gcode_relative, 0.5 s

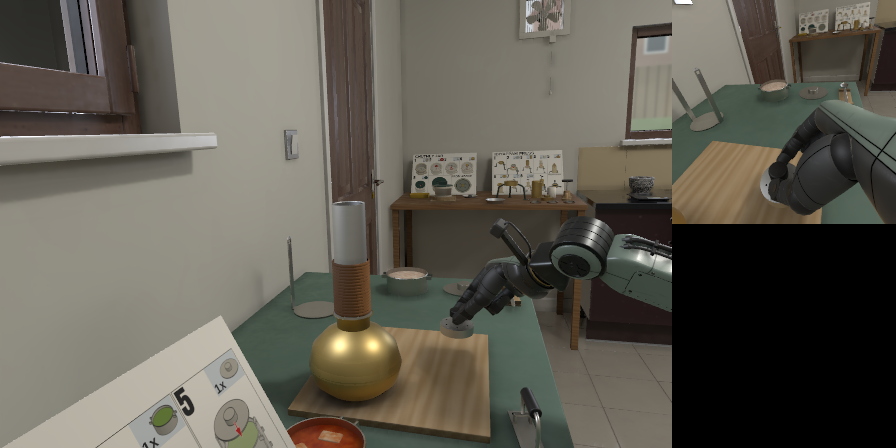R 626 -155 100, 68 7 -73, 10 -99 0, 8, tips 19 37 148, 23 75 150, 8 54 76, -13 50 68. Camera 485 672 426, 41 -89 -19, -91 -41 -5

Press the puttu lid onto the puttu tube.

G91 G1 X35.0 Y37.9 Z99.5 A-0.1 B-0.1 C0.3 S0.0
M100 (thumb) 1.3 -0.8 0.0
M100 (ring) 0.0 0.8 -1.1
